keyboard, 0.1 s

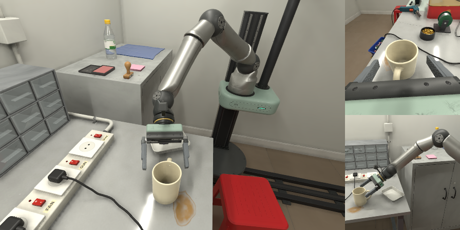R 7 396 345, 9 45 -89, -99 0 -10, 110. Camera 482, 4 55 84, 100 -7 0

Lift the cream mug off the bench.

> d1 f4 s7
